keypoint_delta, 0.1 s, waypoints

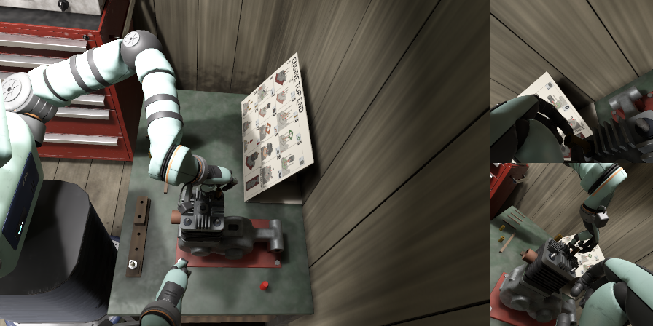R -39 716 146, 7 98 20, 34 -21 91, 14, tips 14 20 91, 14 58 92, 6 36 62. L 34 750 370, 4 100 1, -91 4 -40, 7, tips 14 -26 90, 15 -54 91, 6 -37 62. Base. Camera 1797, 11 85 52, 99 -13 0

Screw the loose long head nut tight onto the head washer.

R500500500501499504498501495t500500500i500500500m500500500 L502500495508499501477499520t500504500i500506501m500500500 B500500500
